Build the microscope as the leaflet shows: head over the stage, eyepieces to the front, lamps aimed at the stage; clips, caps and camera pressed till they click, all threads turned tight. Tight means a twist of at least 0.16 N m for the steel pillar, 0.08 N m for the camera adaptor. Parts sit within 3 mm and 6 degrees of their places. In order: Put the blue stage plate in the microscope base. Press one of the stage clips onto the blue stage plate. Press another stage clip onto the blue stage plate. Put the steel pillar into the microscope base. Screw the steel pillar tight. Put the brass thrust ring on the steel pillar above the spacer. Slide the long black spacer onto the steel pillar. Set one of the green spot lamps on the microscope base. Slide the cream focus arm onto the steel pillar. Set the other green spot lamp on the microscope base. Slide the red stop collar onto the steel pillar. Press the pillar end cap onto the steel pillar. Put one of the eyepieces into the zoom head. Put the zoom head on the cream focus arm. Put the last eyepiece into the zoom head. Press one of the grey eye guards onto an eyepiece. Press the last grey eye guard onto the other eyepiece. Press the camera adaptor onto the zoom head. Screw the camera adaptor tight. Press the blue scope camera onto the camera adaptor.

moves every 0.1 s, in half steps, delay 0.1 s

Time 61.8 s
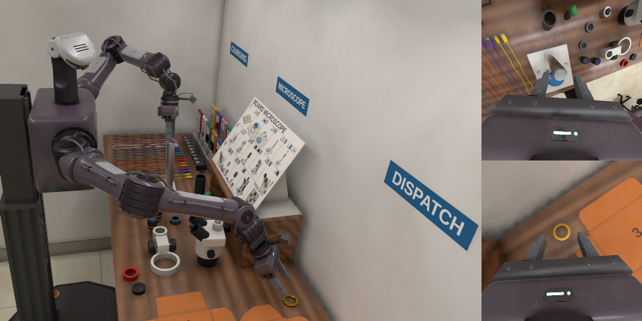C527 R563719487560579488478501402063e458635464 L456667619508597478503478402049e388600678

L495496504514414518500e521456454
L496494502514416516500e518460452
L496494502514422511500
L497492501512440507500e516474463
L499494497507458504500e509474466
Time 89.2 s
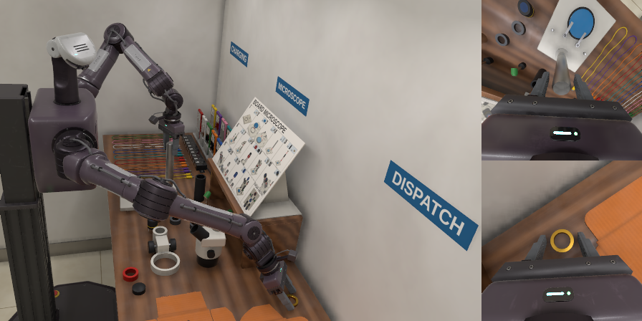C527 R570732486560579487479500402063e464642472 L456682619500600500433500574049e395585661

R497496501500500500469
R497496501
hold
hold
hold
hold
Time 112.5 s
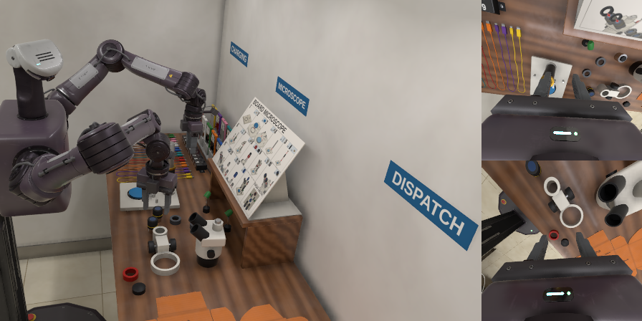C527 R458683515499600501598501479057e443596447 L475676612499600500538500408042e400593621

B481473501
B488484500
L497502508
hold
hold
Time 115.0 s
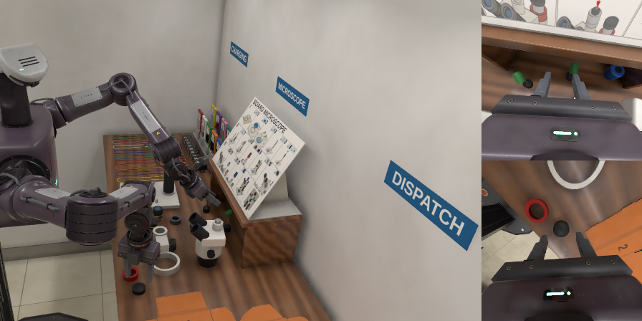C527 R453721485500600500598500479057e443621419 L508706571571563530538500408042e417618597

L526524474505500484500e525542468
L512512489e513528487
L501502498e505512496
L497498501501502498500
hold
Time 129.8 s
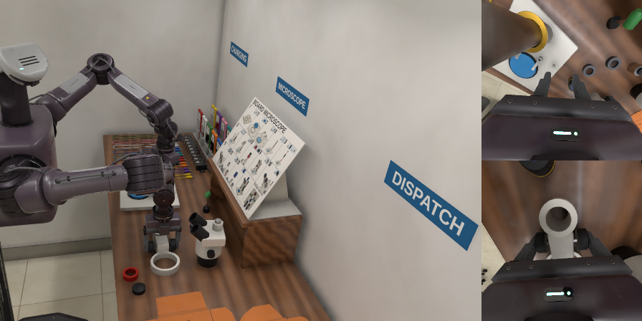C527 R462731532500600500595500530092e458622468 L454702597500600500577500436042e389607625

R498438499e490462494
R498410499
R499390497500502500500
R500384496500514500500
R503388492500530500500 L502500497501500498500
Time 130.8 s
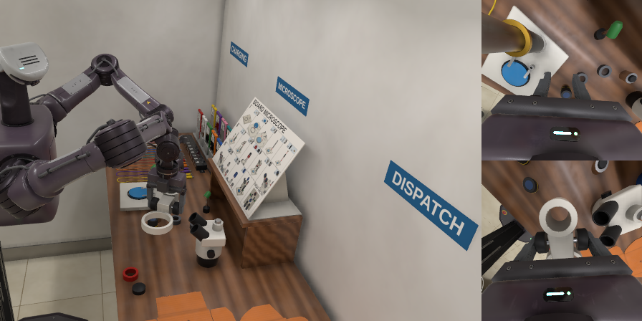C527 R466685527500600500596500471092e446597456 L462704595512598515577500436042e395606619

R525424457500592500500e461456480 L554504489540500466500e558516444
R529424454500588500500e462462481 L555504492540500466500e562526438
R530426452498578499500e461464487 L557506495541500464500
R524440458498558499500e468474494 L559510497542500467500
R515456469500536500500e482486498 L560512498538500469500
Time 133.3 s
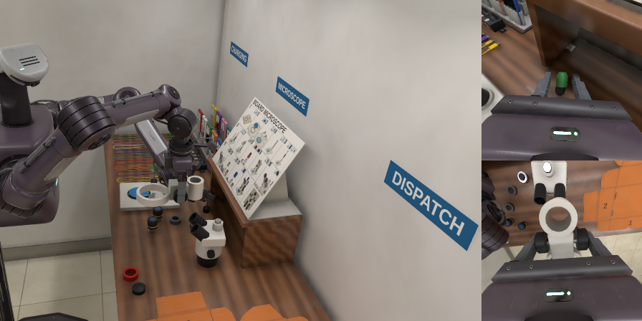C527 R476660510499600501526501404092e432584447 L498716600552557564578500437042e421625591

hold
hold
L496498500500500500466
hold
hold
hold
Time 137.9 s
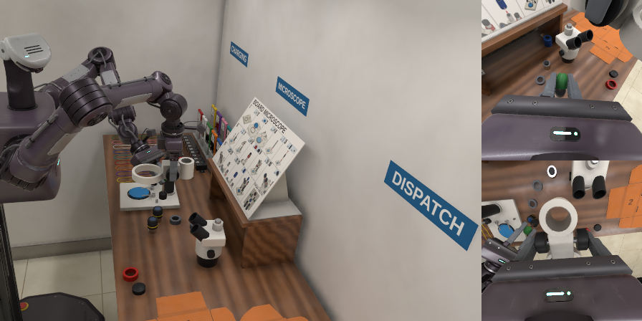C527 R464660545499600500526501403092e421584482 L458683568569558456446501416020e379608660

B500555499
B500550499
B500543500
B500534500
B500523500
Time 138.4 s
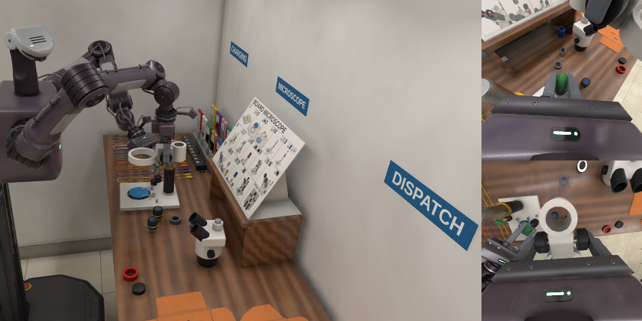C527 R456660571499600500526500403092e413584507 L450682594569557455445500416020e371608685

B500511500
hold
hold
hold
hold
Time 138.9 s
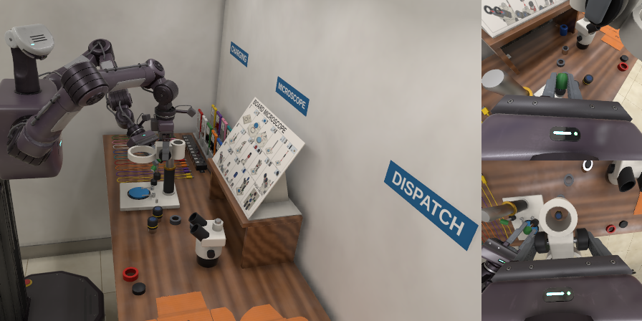C527 R456660572499600501526501403092e412584509 L449683595569558456445501416020e371608687

hold
hold
hold
hold
L498502499
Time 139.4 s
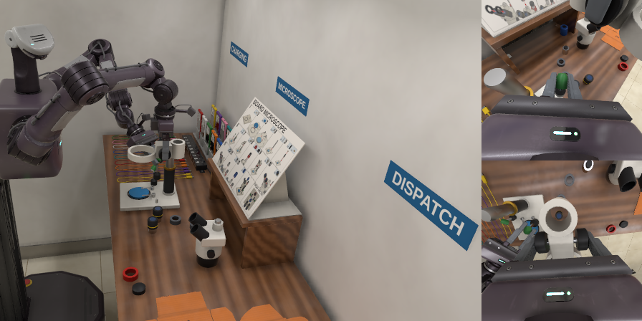C527 R456660573499600500526501403092e412584510 L449683596569558456446501416020e370608687

L497522501
L496544502
L496562502
L498572503e523566512
L498562503e517566515
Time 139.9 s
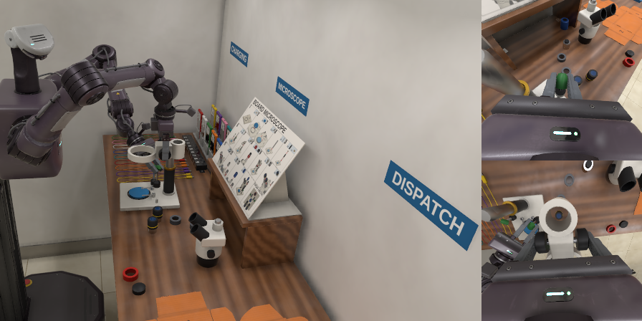C527 R456660573499600501526501403092e412584510 L449694596569558456445501416020e374613688

L496542502498502499500e507550511
L496518500e503526507
L496504500e502510501
hold
hold
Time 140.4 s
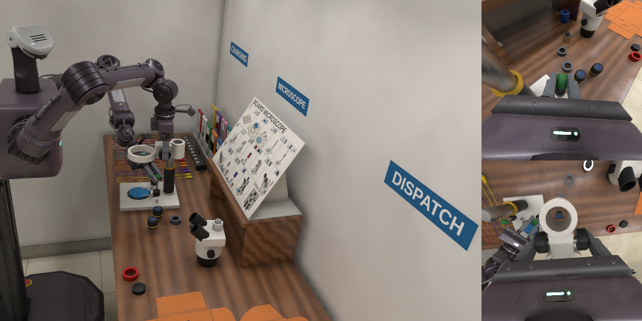C527 R455660573499600500526501403092e412584510 L449702596569557455445500417020e376624690

hold
hold
hold
L497512501501500498500
L500526500
L500526500
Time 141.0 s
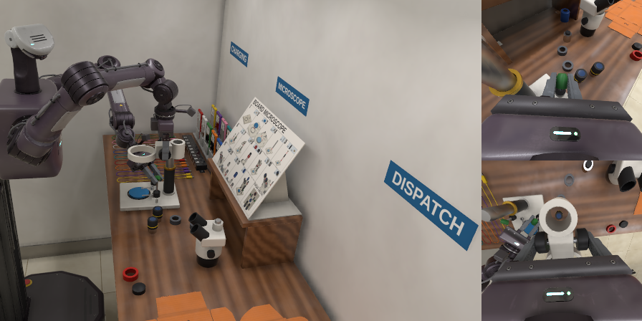C527 R455660573499600500526501403092e412584510 L449704596569557455445501417020e376625690

L497518501e502526504
L497514501e497530508
L497514501e499526506
L498514499e501522503
L498512499e503514499
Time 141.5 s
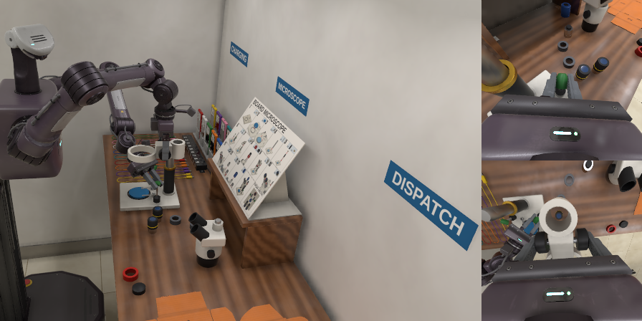C527 R456660573499600500526501403092e412584510 L449710597569557455445501417020e377632691

L497508501e503504499
hold
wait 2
L497498501500500500500
hold
hold
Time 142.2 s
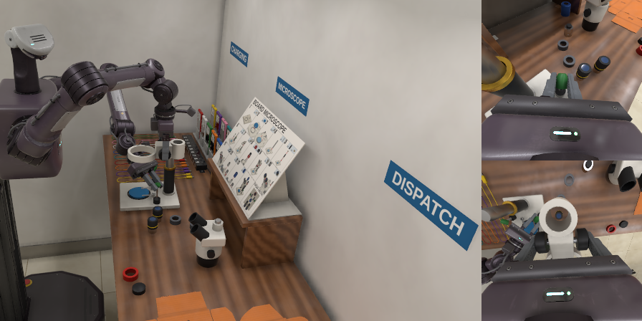C527 R456660573499600500526501403092e412584510 L449711597569557455445501417020e377633691

L498498499
L498498499500500500518
hold
hold
hold
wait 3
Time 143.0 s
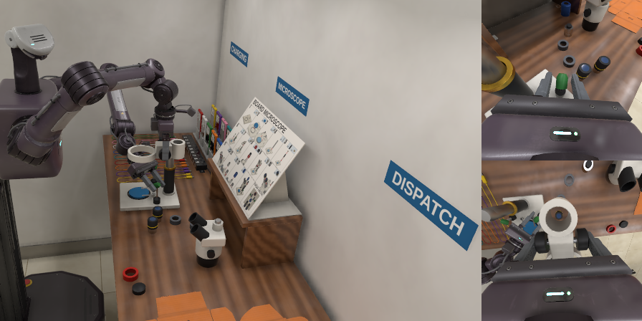C527 R456660573499600500526501403092e412584510 L449711597569557455445501417038e377633691

hold
L479486511
L459470524502500501526
L445454536e429492545
L436446542502500504500e414492548
L436440550507500511500e414464536
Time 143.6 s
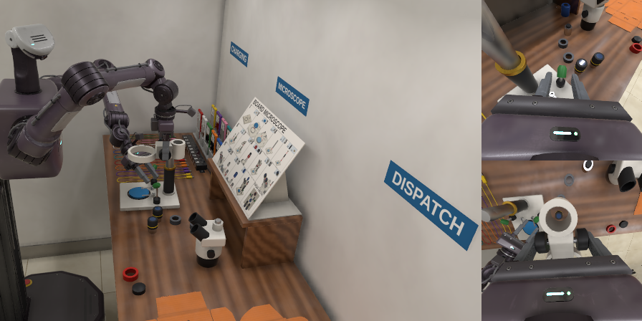C527 R456660573499600501526501403092e412584510 L440704603568558455445501417038e368631697

L441438553512500522500
L446438556516498531500
R497496501 L452438562520496536500
R492496524 L456436567522494540500
R484498552e503492544 L458432568525494544500e484434481
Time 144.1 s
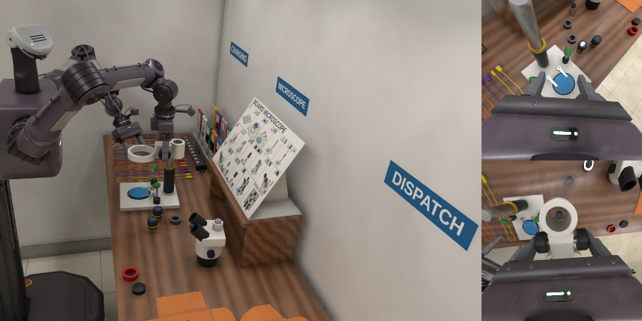C527 R455660574499600501526501403092e412584510 L425687619552578465446499416064e347619703

R476500577e499488563 L458430571525494544500e496432472
R472502591e503494575 L461428570526494542500e501428465
R471502595e507502580 L464426569525494539500e504424455
R471502595501500498500e504506580 L465426568523494538500e504422448
R473502592e500510583 L468426563521494534500e498420440
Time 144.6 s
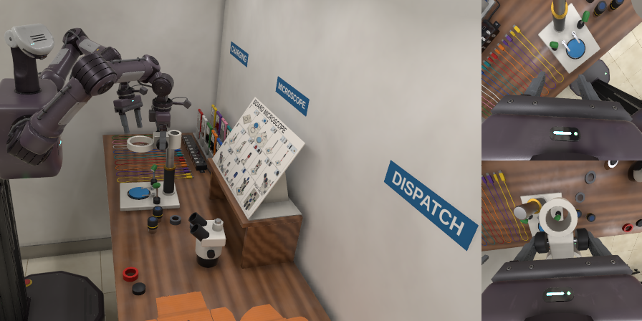C527 R448662600500600500526500403092e413583531 L414666640516598490452499412064e343597693

R475500586e495512580 L471430557518496528500e492422434
R478498566e493510564 L477444545513498520500e489438442
R484498544e494508543 L484458530509498512500e496460457
R493496519e497506524 L493476515
R499496502e499502509
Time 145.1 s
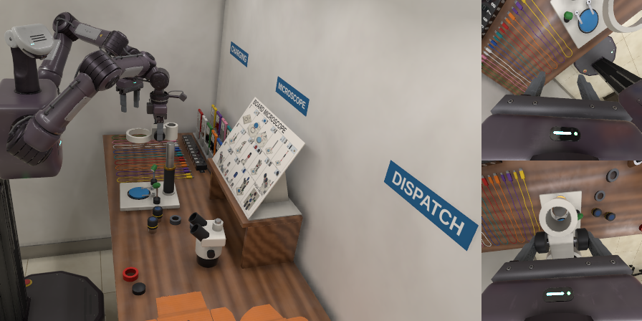C527 R444663616500600500526500403092e412585545 L409653652500600500454500411064e340584682

hold
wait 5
L498498496
hold
R498494496
R497494493 L499498494
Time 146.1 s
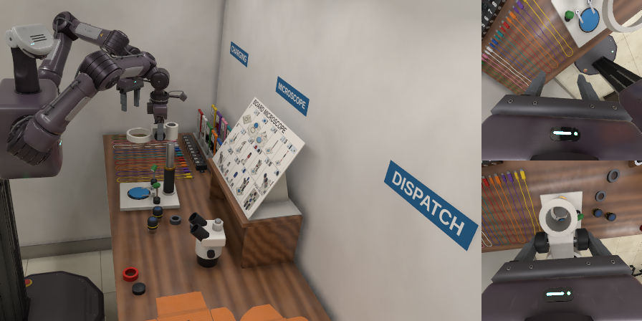C527 R444663616500600500526500403092e412585545 L409653652500600500454500411064e340584681

hold
R499494494
L498500496
hold
R497500498
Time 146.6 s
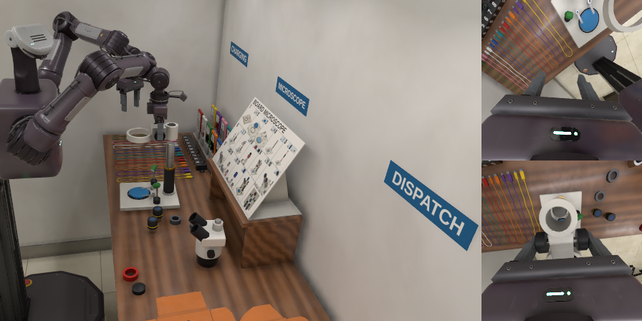C527 R444662616500600500526500403092e412585545 L409653651500600500454500411064e340584681

R497514498501502498500
R496524495
R498522496
R498516496
R498514496
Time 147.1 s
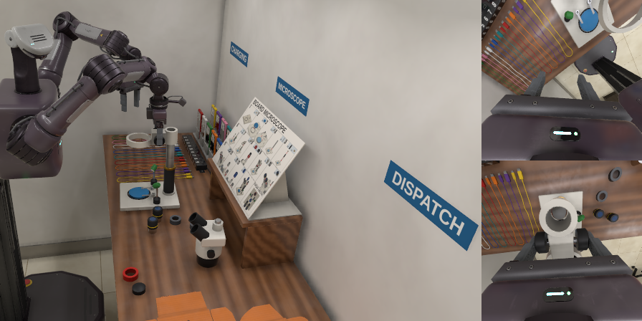C527 R444669616501600501525501403092e415588544 L410653651500600500454500411064e340584681

R497510498
hold
hold
hold
R498520496
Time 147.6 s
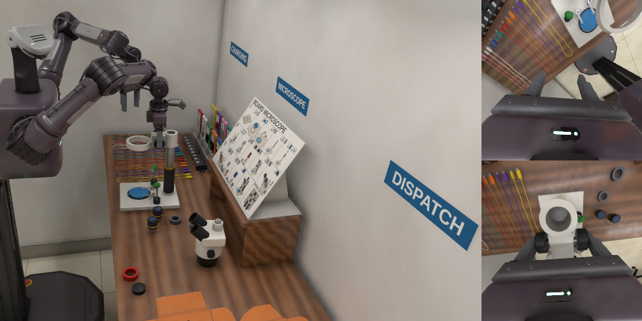C527 R444671616501600501525501403092e416588544 L409653651500600500454500411064e340584681

R498548496
R499566497
R499572497 L499498497
R498562496
R498546496
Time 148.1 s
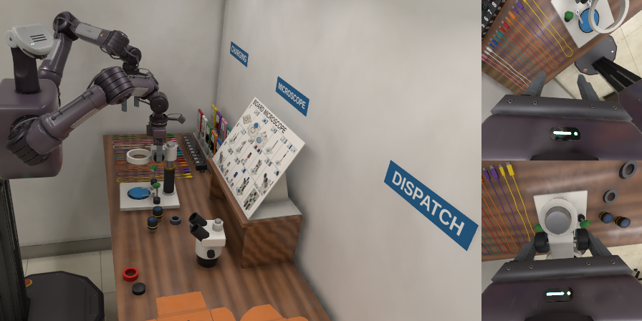C527 R444687616500600501525500403092e421595544 L410653651500600500454500411064e340584681

R498530496
R498518496
hold
R499498497
hold
hold
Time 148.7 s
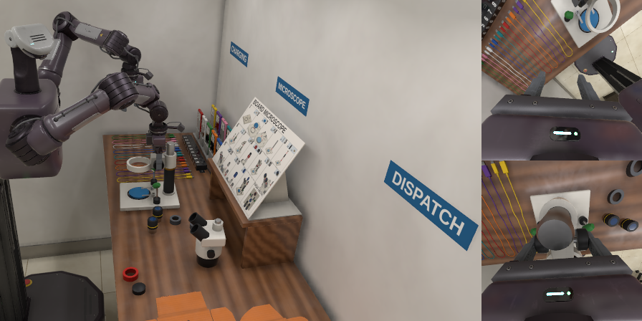C527 R444694616501600501525500403092e424599545 L409653651500600500454500411064e340584681

R499496497
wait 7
R499498497500500500517
hold
hold
hold
hold
hold
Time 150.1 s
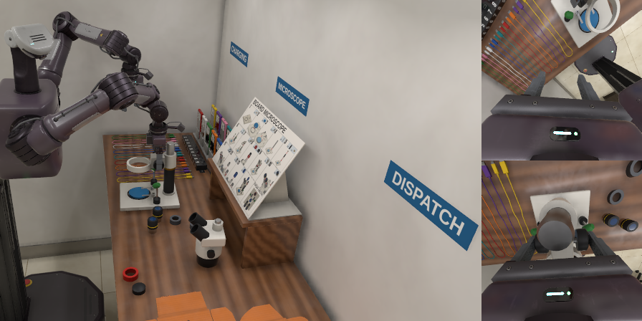C527 R444694616501600501525500403107e424599545 L409653651500600500454500411064e340584681

hold
hold
R497476498
R497450493
R503428480
R508418465500500500460
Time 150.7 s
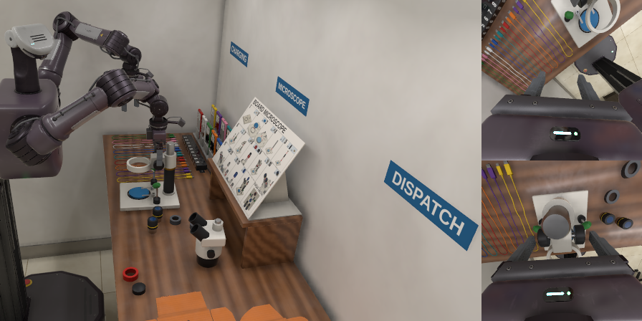C527 R444686615501600501525500403109e423597544 L409653651500600500454500411064e340584681

R515424446500500500460
R520436430500500500460
R526450417500500500460
R526462413500500500469e484480438
R526472413e484484443
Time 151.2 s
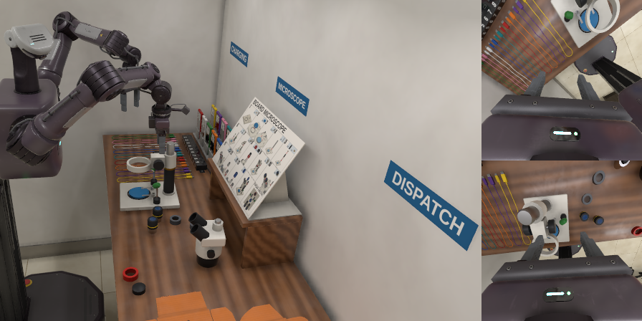C527 R450669598501600501525501403066e418588529 L409653651500600500454500411064e340584681

R523478418
R517486435
R512490454
R506496475
R501498494
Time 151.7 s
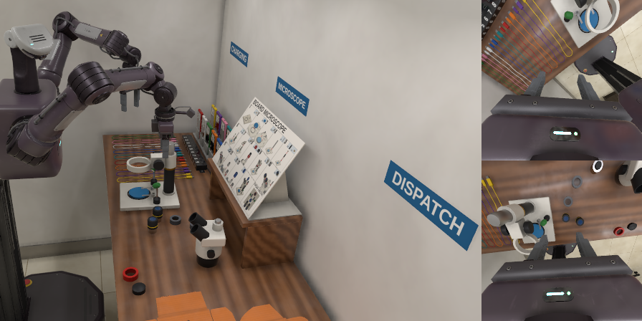C527 R455664580501600501525501403057e414585515 L409653651500600500454500411064e340584681

hold
hold
hold
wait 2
R497500501
hold
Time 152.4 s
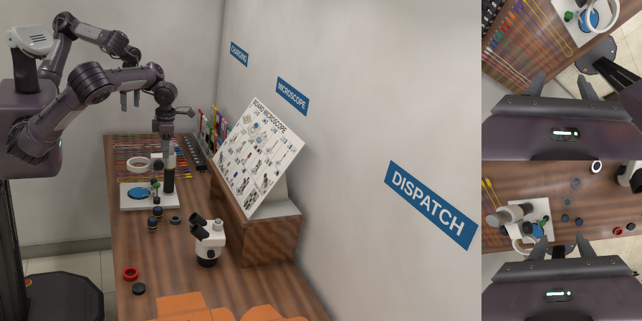C527 R456664580501600501525501403057e414585515 L409653651500600500454500411064e340584681

hold
hold
B500498500
B499491500
B498481500
B498471500
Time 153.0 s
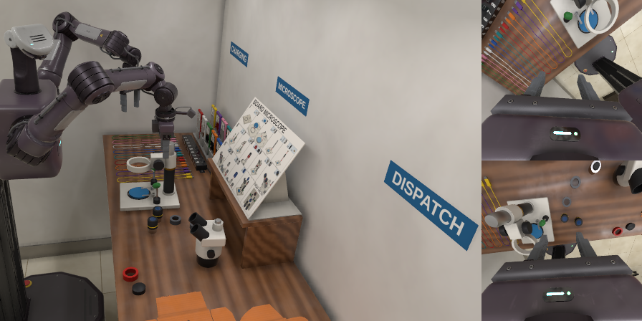C527 R456664579501600500525500403057e415585513 L410653650500600500454500411064e340584679

B498462500
B497454500
B496448500
B495444500
B495440500
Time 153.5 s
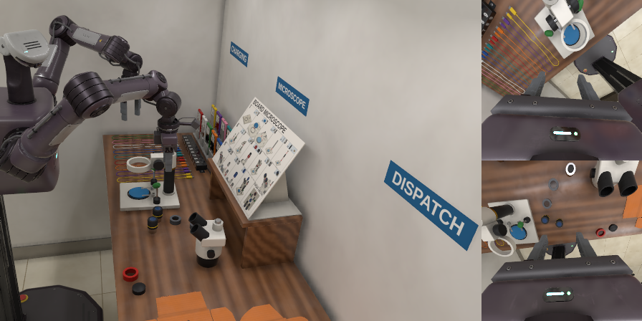C527 R462664554501600501525501403057e420585491 L416653625500600500454500411064e346584658

B495438500
B496437500
B496438500
B496440500
B496445500
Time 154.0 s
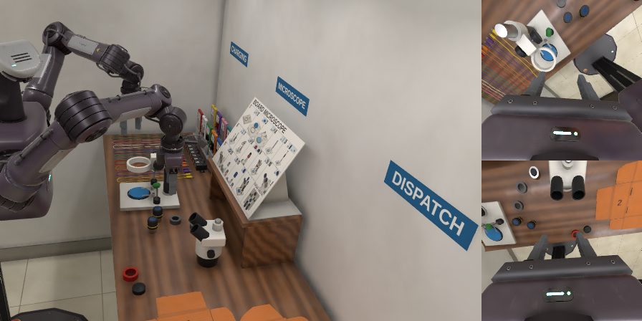C527 R470664520501600501525501403057e428585458 L424653591500600500454500411064e354584624

B496451500
B496457500
B497465500
B498473500
B499483500
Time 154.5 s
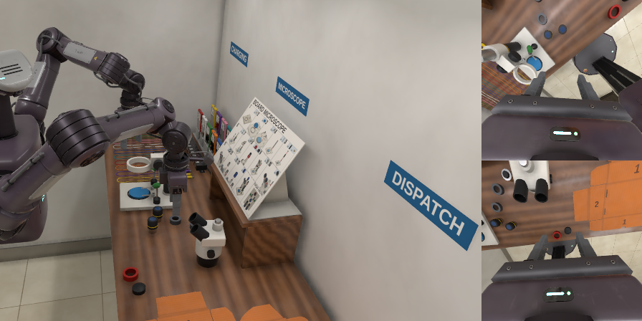C527 R476664495501600501525501403057e434585432 L430653566500600501454500411064e360584598

B500492500
hold
hold
hold
hold
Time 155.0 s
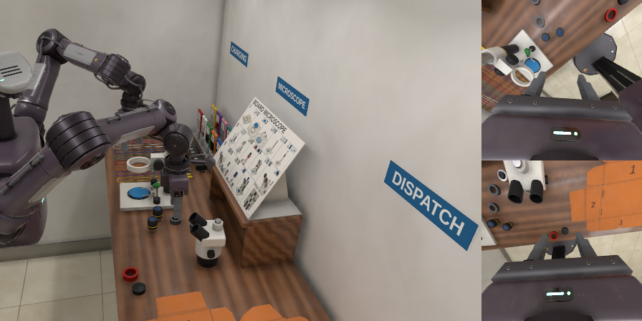C527 R477664494501600501525501403057e436585428 L430653564500600500454500411064e361584594

hold
hold
hold
hold
R492516483500504500500 L501518479500502500500
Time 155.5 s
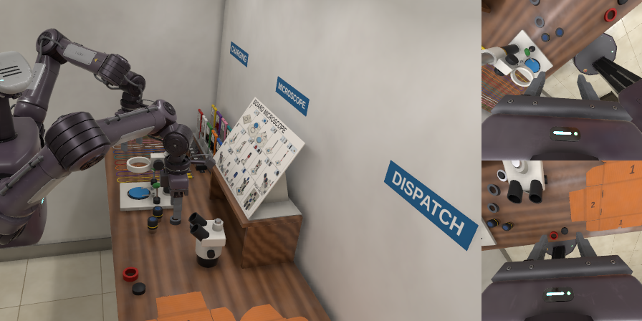C527 R477664493501600501525501403057e435585428 L431653564500600500454500411064e361584594

R487536464500508500500 L507540459
R486552447500512500500 L511558441500504500500
R484562436500516500500 L513570430500506500500
R481568432500520500500 L513574426500508500500
R478568432500522500500 L513576426498510499500e568510478
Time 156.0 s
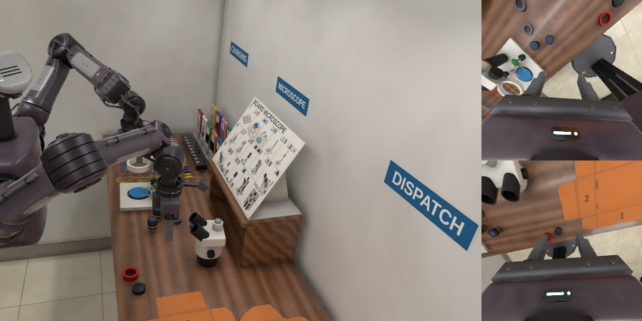C527 R473679479501600501512500401057e438593413 L434669548499600501450500414064e374587593

R478566432499524502500 L512576427499510497500
R479566435499526502500e498536447 L510574426499510497500
R479568435500524500500 L512574427498510499500
R479566435500522500500e498558442 L514574429498510499500
R481564436500520500500e495562443 L514574429498510499500
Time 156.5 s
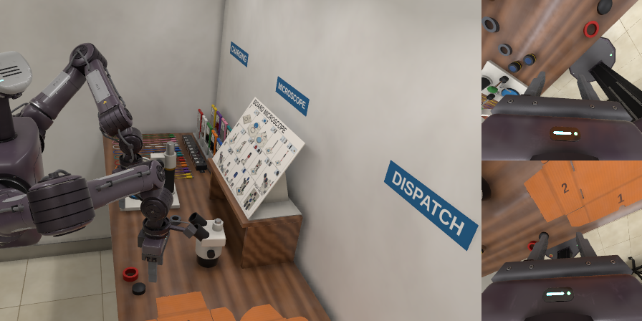C527 R467698460500600501488501401057e437606396 L438691528500600500441500419064e395592583

R482560442500516500500 L514574429500510500500
R484546454497512501500e494542468 L511576429500510500500
R489530469e497538475 L510574431499508497500
R494514487500502500500 L512572435499506497500
L512566439498506499500
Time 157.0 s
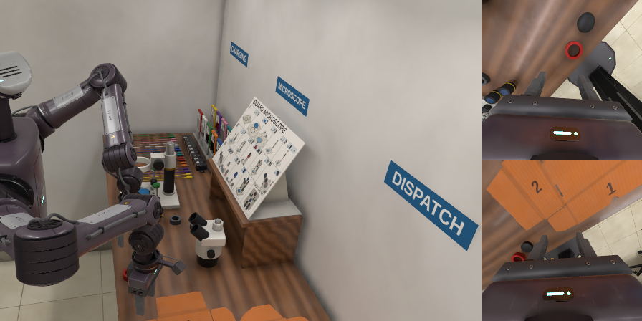C527 R464710449500600500479500402057e435616387 L441710509500600501435500424064e410600568

L507552450498506499500
L505536465
L502518482
hold
hold
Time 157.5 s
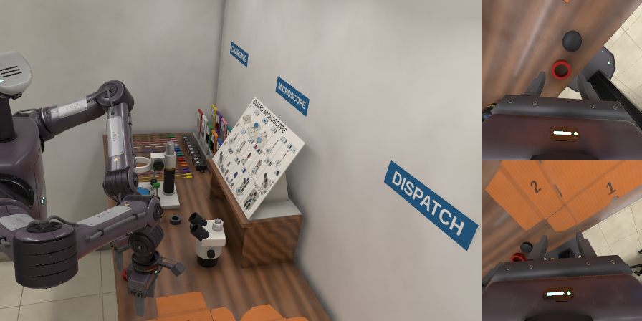C527 R464710449500600500479500402057e434617386 L444721499500600500433500426064e419609556

R497498501
hold
hold
L498498503
R498498503 L499498506
hold
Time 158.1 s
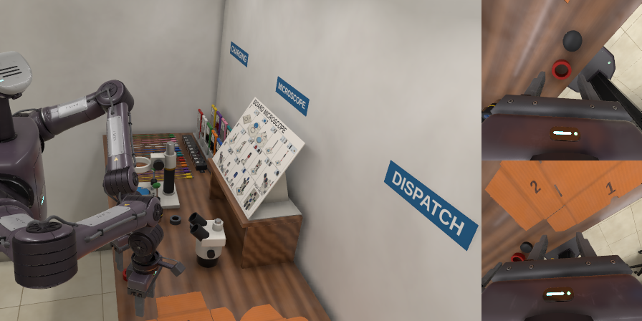C527 R464710449500600500479500402057e434617386 L444721499500600500433500426064e419609557

hold
R497498501
hold
L497506501
L496522500
L496536500
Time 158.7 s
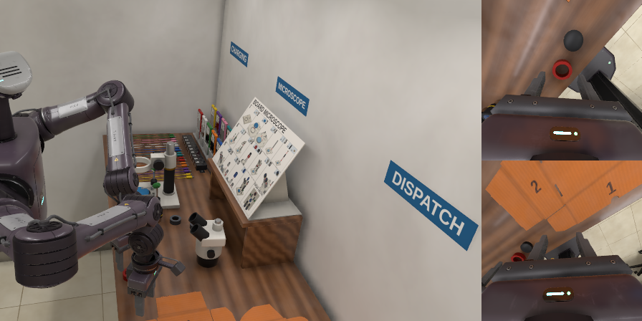C527 R464710449500600500479500402057e435617386 L443723499500600500433500426064e419610556

L497538501500500500500
L499536502
L497530501
L496520502
L497508501
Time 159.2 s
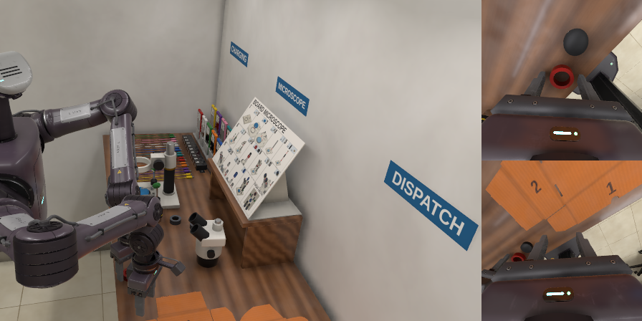C527 R464710449500600500479500402057e435617386 L443732499500600500433500426064e422616555

hold
hold
L499498502500500500467
hold
hold
hold
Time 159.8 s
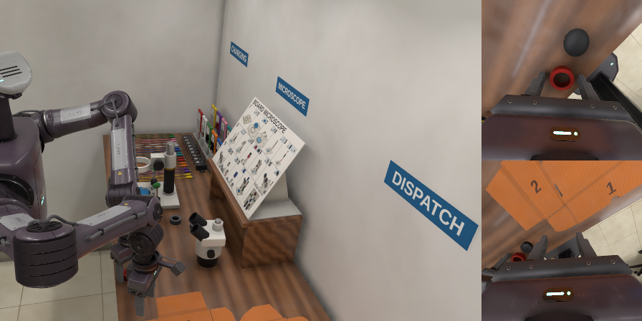C527 R464710449500600500479500402057e435617386 L444733499500600500433500426064e422616554

hold
hold
L497500501
hold
hold
hold
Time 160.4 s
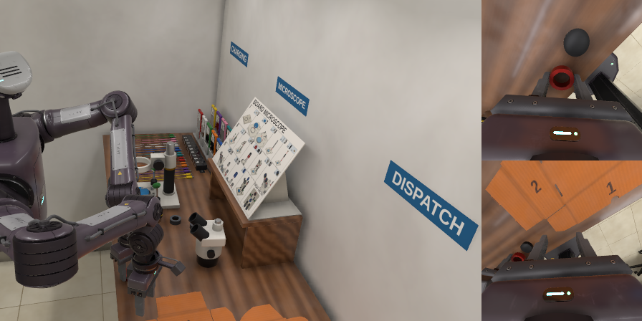C527 R464710449500600500479500402057e435617386 L444733499500600500433500426046e422616554

L497470501e492478502
L496440502e483458508
L500414504
L501400510
L507396523
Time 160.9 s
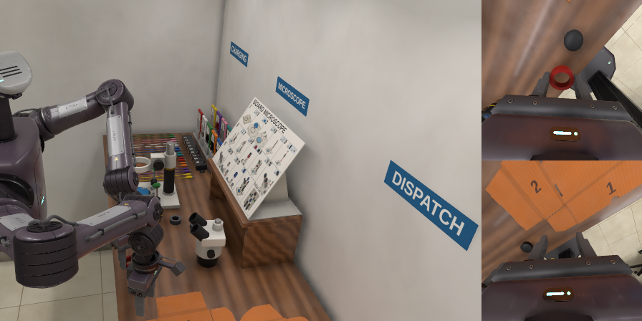C527 R464710449500600500479500402057e435617386 L444718500500600500433500426046e418608557

R497500505 L514400537
R491504522 L520406548
R484510542 L523410554
R478518562 L524412560e455458524
R474522576 L526412561500498500500e454460516
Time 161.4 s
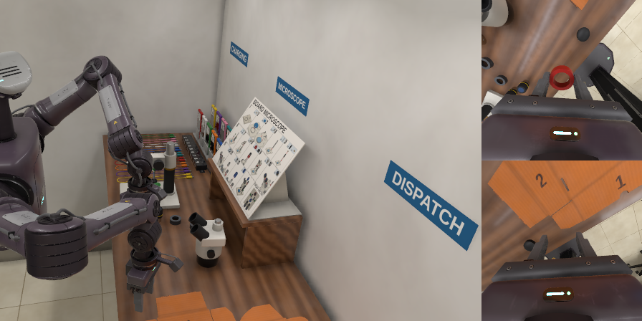C527 R462712456500600500479500402057e438616390 L449691512500600500433500426046e407594567

R470524583e552506575 L526414561
R470524585e551516577 L526414561
R472524579 L525418558502500501500
R474520571501500498500 L524422553
R480516556 L519438542
